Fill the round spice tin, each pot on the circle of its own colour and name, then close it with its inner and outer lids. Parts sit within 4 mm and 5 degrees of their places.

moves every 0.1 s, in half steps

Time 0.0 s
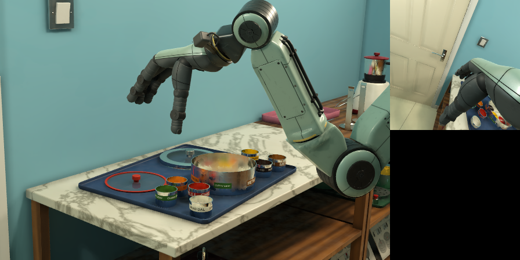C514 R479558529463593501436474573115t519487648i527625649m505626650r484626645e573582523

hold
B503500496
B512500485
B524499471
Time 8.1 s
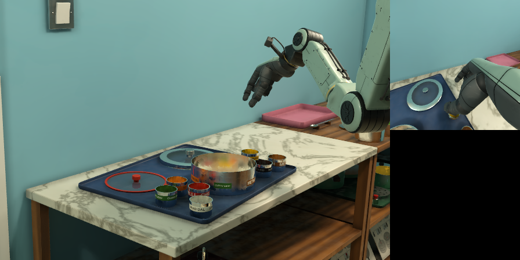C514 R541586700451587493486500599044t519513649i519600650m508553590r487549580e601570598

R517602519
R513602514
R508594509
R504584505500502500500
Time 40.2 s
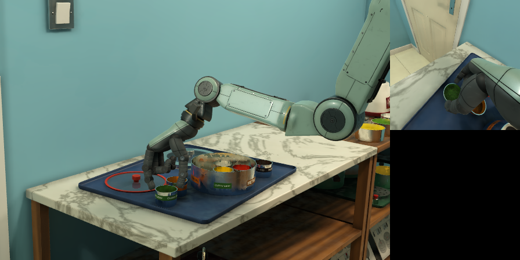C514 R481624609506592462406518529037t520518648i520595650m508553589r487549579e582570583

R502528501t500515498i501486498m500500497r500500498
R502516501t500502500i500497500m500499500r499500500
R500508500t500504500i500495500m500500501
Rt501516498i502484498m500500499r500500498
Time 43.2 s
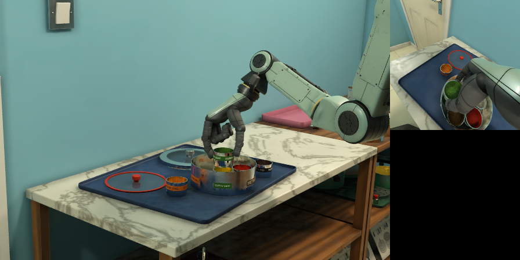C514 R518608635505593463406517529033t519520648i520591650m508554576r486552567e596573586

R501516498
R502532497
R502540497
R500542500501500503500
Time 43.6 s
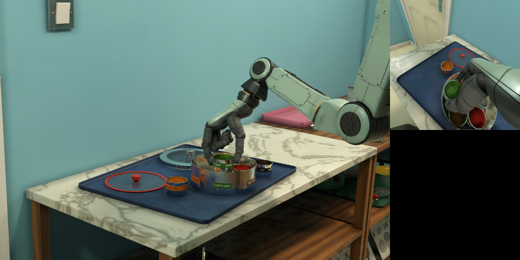C514 R519614634506592462406518529033t519520648i520591650m508554576r486552567e597573584

R500544500
R500544500
R500540500
R500532500t501517497i501483497
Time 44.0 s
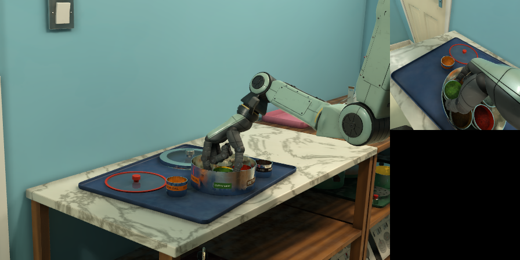C514 R519624634505592462406517529033t519520648i520591650m508554576r486552567e598574583

R500520500t500506499i500494499
R503512499t500499500i501500500
Ri501501500
Rt500499500
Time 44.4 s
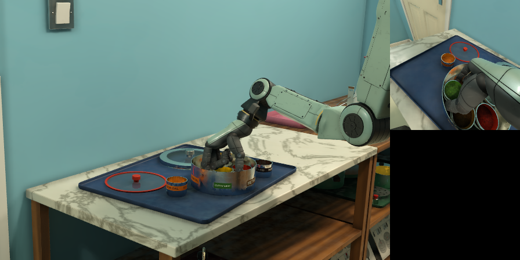C514 R519627635504593462406516529036t519519648i520593650m508554576r486552567e598574583

Ri500501500
Rt500498500i500501500
R500498500i500501500
R500482500i500501500
R499462502m500499502r500499502
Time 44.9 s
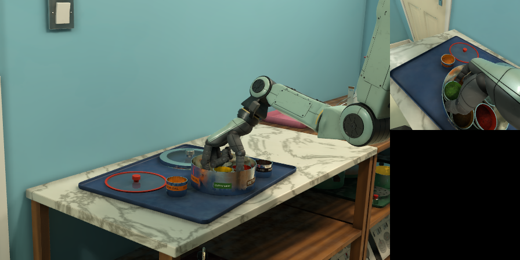C514 R519624635504593463406516530039t519517648i520595650m508554576r486552567e598574583

R497446501m500499505r500498504
R492440498500502500500t500498500i500502500m500498508r500499506
R473452494498510499500t500496500i500505500m500499508r500499506
R451470488498520499500m500500507r500499507
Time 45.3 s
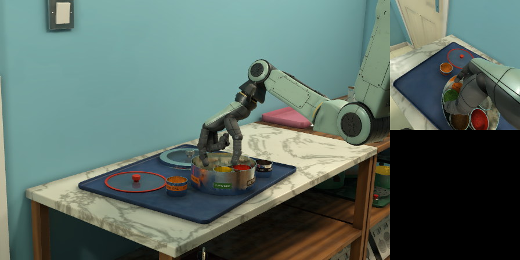C514 R515613634503593462408517535042t519514648i520598650m508552585r486550574e597573584

R428484484500528500500m500501505
R416494482500534500500m500500504r500499504
R412502480500536500500m500500502
R417508480500534500500m500500501r500499502
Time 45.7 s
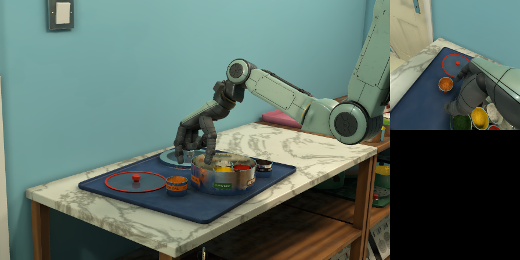C514 R496612630494592462419518557044t520513648i520600650m508552589r486549579e592573583

R435516486500528500500
R453520489501520503500
R476520493501512503500
R492516498
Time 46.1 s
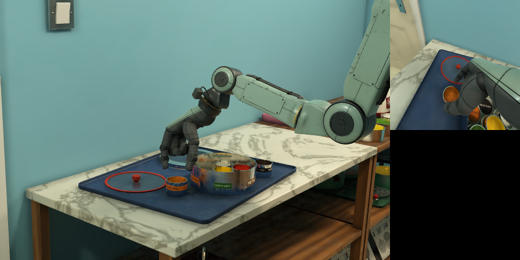C514 R487616628489592463427517566044t520513648i520600650m508552589r486548580e588572582

R498512499
hold
R500502500
hold
hold
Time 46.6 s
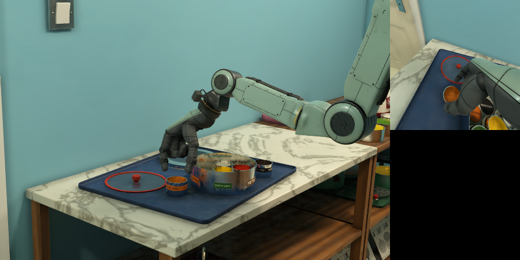C514 R487617628488592464427517567044t520513648i520600650m508552589r486548580e588572582

R502518501t500501500
R502536501t500508500i500493500m500500499r500500499
R500544500t500502500i500499500m500500501r500501500
R500540500t500504500i500496500m500500501
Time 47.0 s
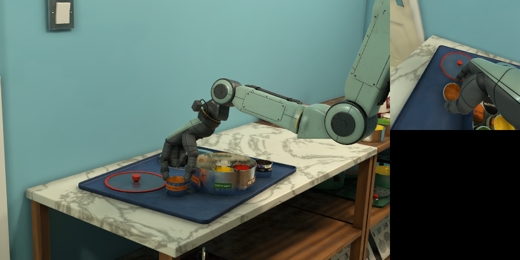C514 R487625628489592463427517566039t520517649i520597650m508552589r486549579e589572582

R500528500t501513499i501487499m500500498r500500498
R500516500t500503500i500496500m500500499r500499500
Ri500499500
Rt500513498i501488498m500500499r500500499
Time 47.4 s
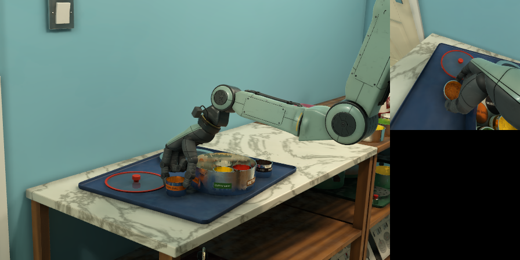C514 R487628628488592464427517567035t520519649i520593650m508552589r486548579e589572582

R500502500t501525495i502475495m500500496r500500496
Rt502532493i503469493
Ri504470493m500500496r500500496
Rt503532492i505468492m500500496r500500497
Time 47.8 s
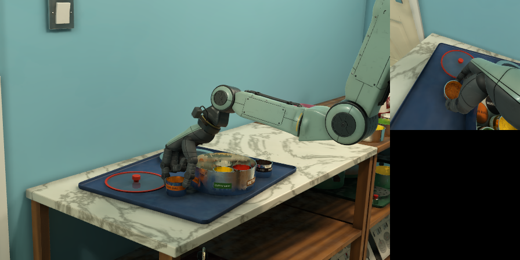C514 R487628628488592464427517567032t519521648i520591650m508552584r486548574e589572582

R500498500t502530493i504470493m500500496r500501497
R500482500501502498500t502528494i503472494m500500496r500501497
R502460501t502526494i503473494m500500496r500501497
R508434507500506500500t502523496i504476496r500501497
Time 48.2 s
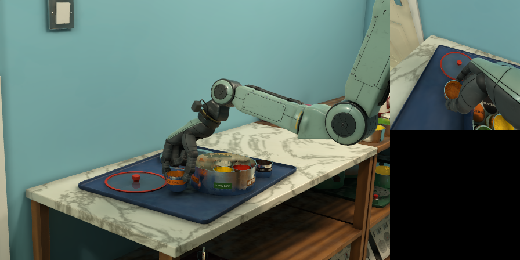C514 R488622628488593464428517568032t519521648i519591650m508553578r486549571e589572581

R518418513500514500500t501520496i503479496m500501497r500501497
R529424521500524500500t501518497i502481497r500501498
R540442527500532500500t501517497i502483497m500501498r500502498
R543466529498536499500t501516498
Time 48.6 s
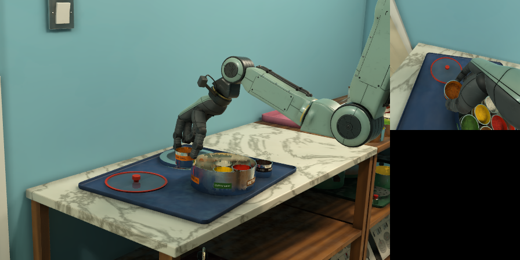C514 R494607633481593468443516581033t519521648i519592650m508554576r486551568e592573580

R545486530498536499500
R544496532500536500500t501518497i502482497
R543502529500536500500t501521496i502480496
R538504526500532500500t502522496i503479496
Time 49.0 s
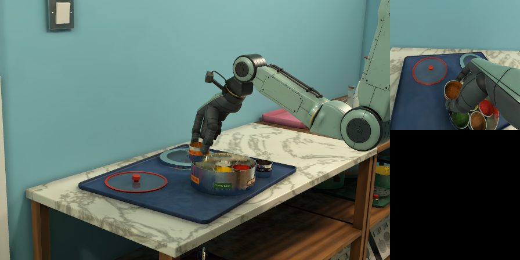C514 R502606639473592473464517592033t519521648i519591650m508554575r486552567e597575577

R532506521501526498500
R519506515501518498500
R509506508500510500500i502478496
R503506502
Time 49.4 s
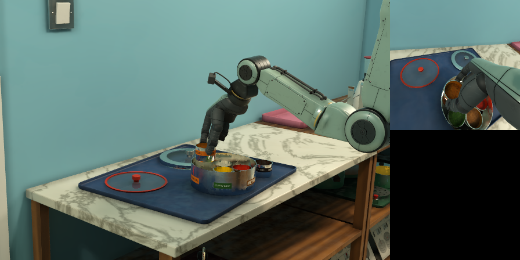C514 R507608643469592477478517596033t519521648i520591650m508554575r486552567e599575575

R502504501t502523496i502477496
R500502500
Rt502522496i503478496
Rt502520496i503480496
Rt502518497i503481497
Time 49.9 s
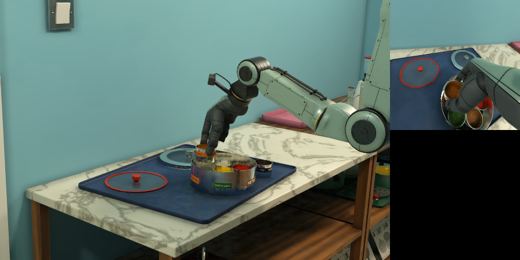C514 R507608643470592477478517596032t519521648i520591650m508554575r486552567e599575575

Ri502482497
hold
R500502500
R499516497
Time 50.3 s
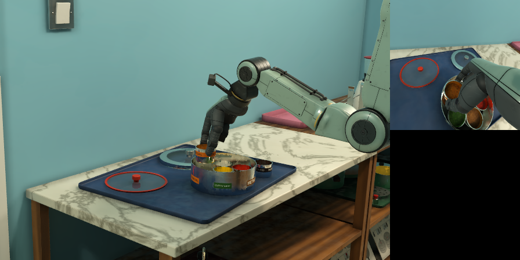C514 R507609643470592477478517596033t519521648i519591650m508554575r486552567e599575575

R499530497
R499540497
R501542498
R500544500t501517497
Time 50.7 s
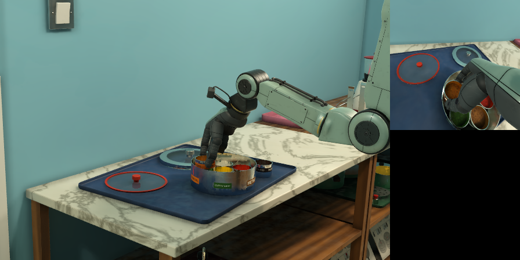C514 R507618642470592477478517596033t519521648i519591650m508554575r486552567e601575574

R500544500i502483497
R500540500
R500532500t501513498i502487498
R503520499t500504500i500496500
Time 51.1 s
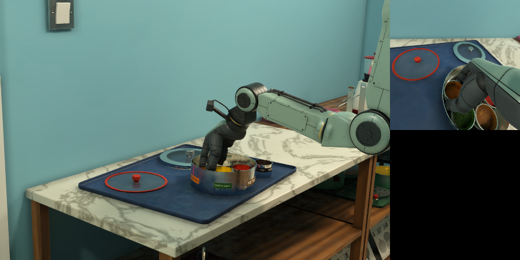C514 R507626642470592477478517596033t519521648i520592650m508554575r486552567e602575573

R503510499t500499500i500501500
R500506500
R500502500
R500500500501500498500t500499500i500501500
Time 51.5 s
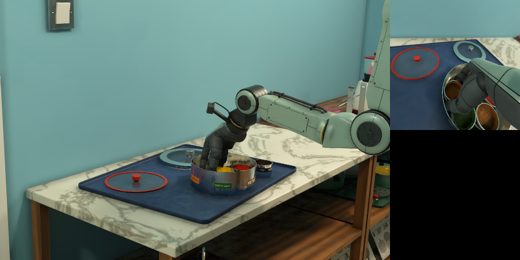C514 R507627642470592477478517596036t519519649i519593650m508554575r486552567e602575573

Rt500498500i500502500
Rt500498500i500502500
R500498500
R500482500m500499506r500498505
R502462501t500501500m500499507r500497508
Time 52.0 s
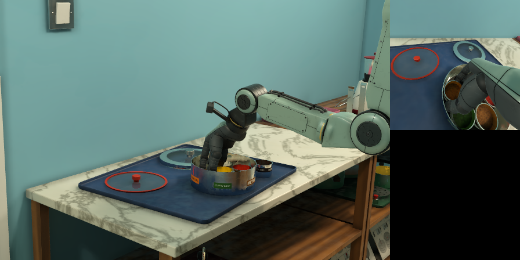C514 R507626642470593477478517596038t519517649i519595650m508553577r486551568e602575573

R507442504500502500500m500501508r500498509
R515434511502506501500t500499500i500502500m500500507r500499507
R538450526504512500500t500495500i500504500m500500506
R562474540505518499500i500504500m500499505r500500503
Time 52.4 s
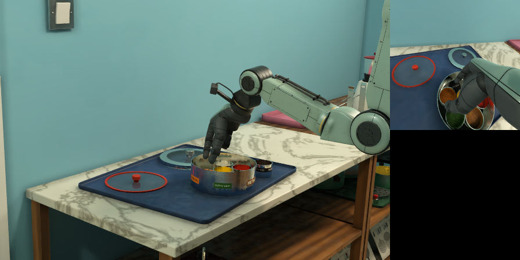C514 R511613646469593481483514598040t519516649i519597650m508553587r486549578e602576573

R577490551507522500500
R581496556509524500500r500500501
R583500557510524499500
R585502558510524499500
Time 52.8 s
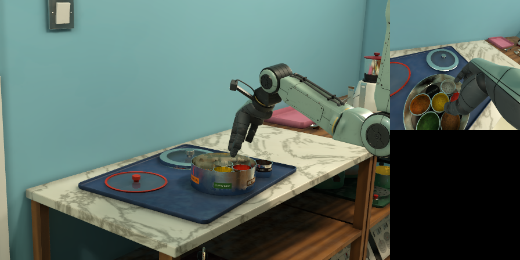C514 R529612658466594492500509600044t519512649i519599650m508552589r486549580e608576569

R585504558512526500500
R579506555510524499500
R565510544508520498500
R548512532508516498500
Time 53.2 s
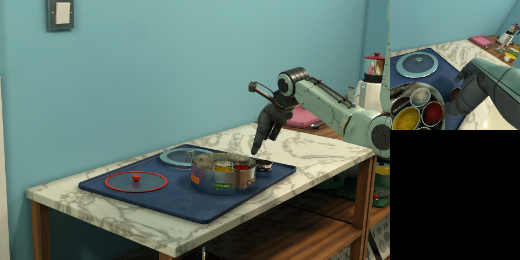C514 R546613670466594504518502598044t519512649i519599650m508552589r486549580e611576567

R529512519
R513510510503504499500
R502508504
R500506500
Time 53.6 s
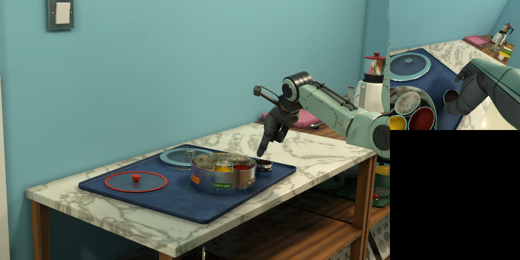C514 R550615673466594508522500598044t519512649i519599650m508552589r486549580e611576566

hold
hold
R500500500
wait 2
R500518500t500501500
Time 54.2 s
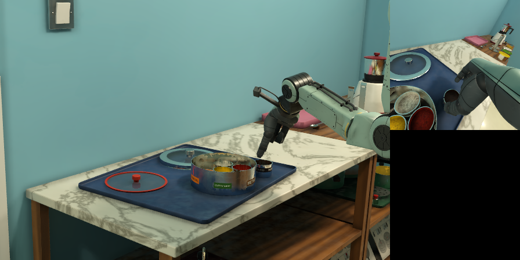C514 R550616673467594508522500598044t519512649i519599650m508552589r486549580e611576566

R500536500t500506500i500496500m500500499r500500499
R500542500t500502500i500499500m500500501r500499500
R500538500t500502500i500498500m500500501
R500528500t501507500i501493500m500500498r500500499
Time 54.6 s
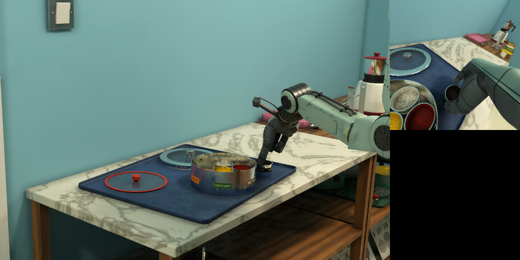C514 R549624673467594507522500598040t519515649i519598650m508552590r486548580e612576565

R500516500t500503500i500497500m500500499r500501500
R500506500t500504500i500495500
Rt500499500i500499500m500500501r500500501
Rt500505499i500493499m500500499r500500499
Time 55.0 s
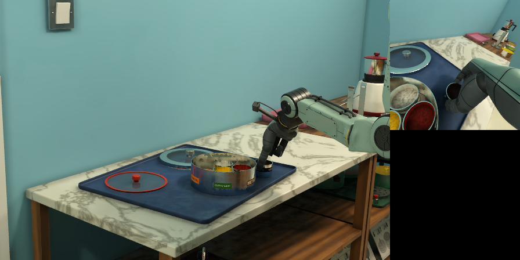C514 R549626673467594508522500598034t520519649i520593650m508552589r486549580e612576565

Rt501511498i501488498m500500496r500500496
Rt501515498i502485498
Rm500500496r500500496
R500498500t501515498i502485498m500500496r500500497
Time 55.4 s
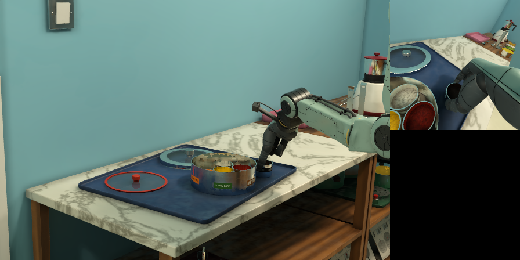C514 R549626673467594508522500598031t520521648i520590650m508552584r486549575e612576565

R500484500m500500496r500500497
R498464499m500500496r500501497
R494440499500502500500m500500496r500501497
R485422494500504500500
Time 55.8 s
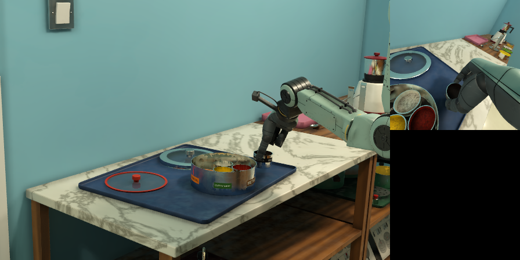C514 R549616673467594508523500597031t520521648i520590650m508553579r486550571e611576565

R466422487500508500500m500501497r500501497
R446436481498512499500
R427460474498518499500
R412484468498520499500m500501499r500501498
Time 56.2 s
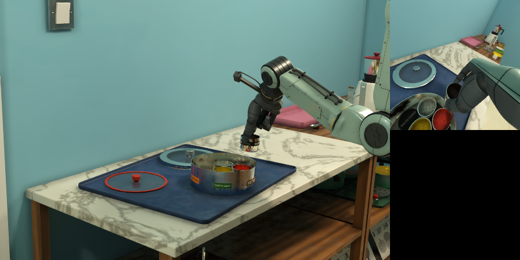C514 R536605668468594512534500594031t520521648i520590650m508554577r486551569e607576571

R406496467500522500500
R406498467500522500500
R410500467498520499500
R418502470498518499500
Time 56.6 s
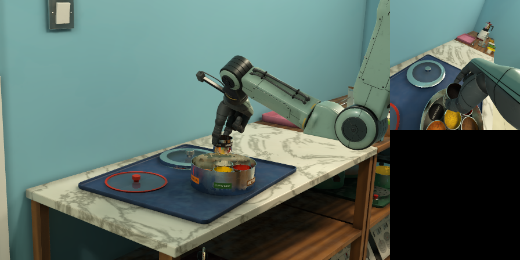C514 R516605661471594517549499587032t520521648i520590650m508554576r486552567e594574577

R436504475498514499500
R454504483499510502500
R474504492499506502500
R489504496
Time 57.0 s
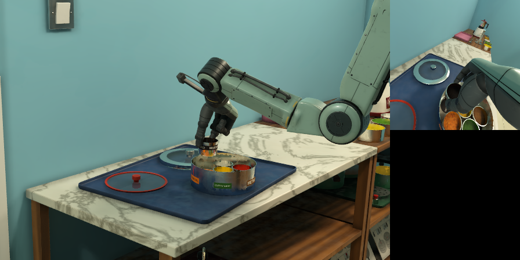C514 R507606658472594519555499584032t520521648i520590650m508554576r486552567e584571580

R497504498
R498504499
hold
hold
hold
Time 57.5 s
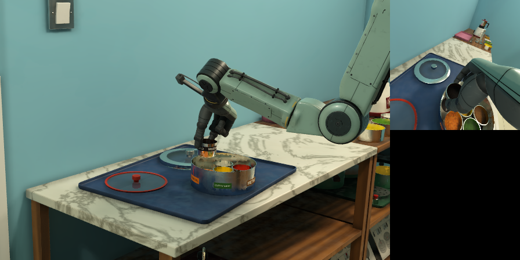C514 R506607657472594518555500584032t520521648i520590650m508554576r486552567e584571580

R500514500500502500500
R497532501
R496542500
R498544499
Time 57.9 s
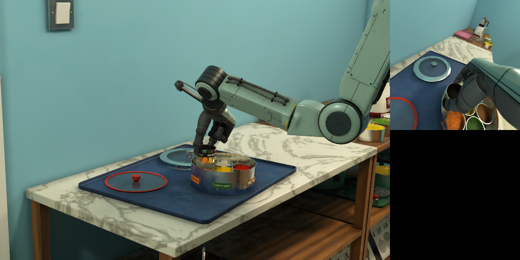C514 R506612657472594519556500583032t520521648i520590650m508554576r486552567e584571580

R500544500
R500542500
R501538498
R501532498t501512499i501489499
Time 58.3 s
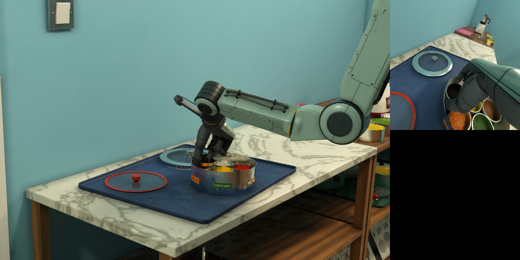C514 R506622657473594519556500583032t520521648i520590650m508554576r486552567e584572579

R500520500t500504500i500496500
R500510500t500499500i500500499
R500504500i500500499
Rt500499500i500501500
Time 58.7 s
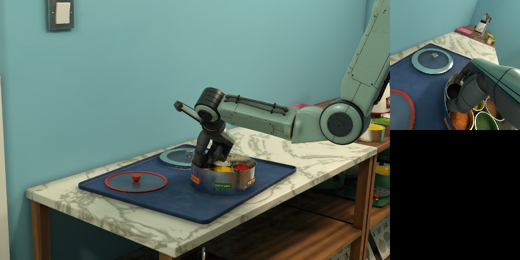C514 R506625657472594519555500583034t520520649i520591650m508554576r486552567e585572579

Rt500499500
hold
R500498500
R500484500
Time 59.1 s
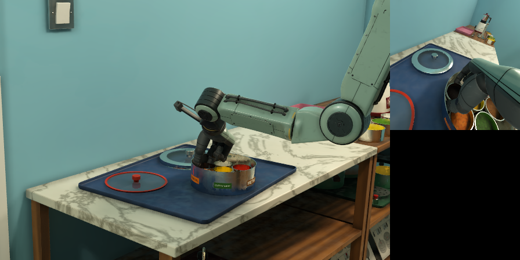C514 R506625657472594519555500583036t520519649i520592650m508554576r486552567e585572579

R500466500t500502500i500498500m500498514r500497513
R500448500t500505500i500495500
R496440500t500505500i500495500
R480450495502496504500t500505500i500495500
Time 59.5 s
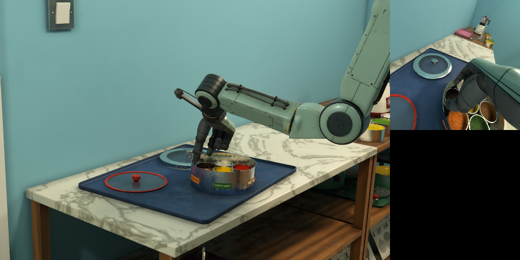C514 R506615657472594519555500583029t520522649i520588650m508552589r486548579e584571580

R459468491506492510500t500504500
R436486487508490518500t500502500i500497500
R419496484511486525500t500508499i501491498m500500497r500500497
R413502483513484526500t500501500i499500500m500501500r501500500
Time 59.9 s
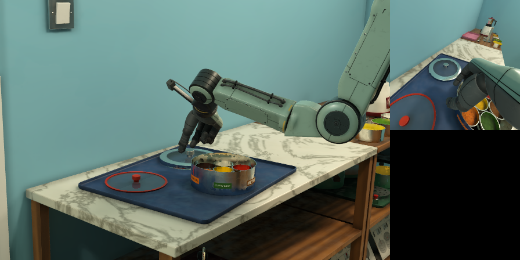C514 R492610655459589521549501587022t520527648i520583650m508552589r486549579e582571579

R410504483513484526500i499502500m500500501
R409508482512484528500r500500501
R411512482512484528500
R418524483512486528500
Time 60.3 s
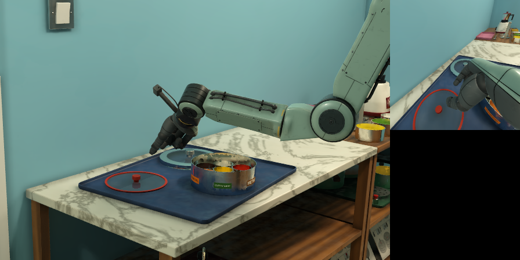C514 R471611651441577523538501593023t520527649i520585650m508552590r487549579e577570578

R427534486509488524500
R451540488507490516500
R473538494504494509500
R489528499
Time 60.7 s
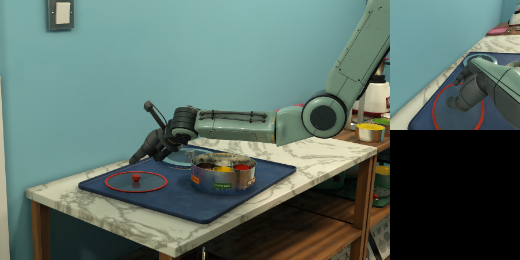C514 R459619649430568523531500595023t520526649i520585650m508552590r487549579e573568579

R498518499
R502510501
R502506501
hold
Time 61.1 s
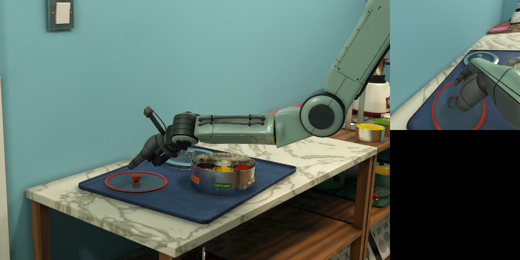C514 R459622649430567523531500595023t520526649i520585650m508552590r487549579e572567579

hold
hold
R500518500t500501500
R500536500502498501500t500506499i501495499m500500499r500500499
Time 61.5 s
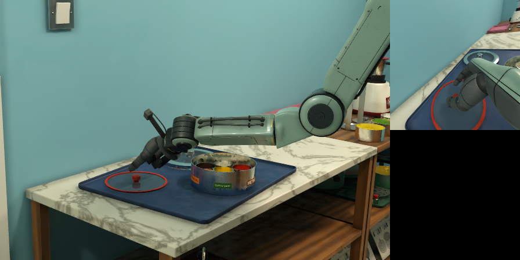C514 R459624649429567523531500595023t520527649i520585650m508552590r487549579e571567579

R500542500t500502500i500499500r500500501
R500538500t500502500i500499500r500500501
R503528499t500506499i500495499m500500498r500500498
R503516499t500501500i500499500m500500501r500499500
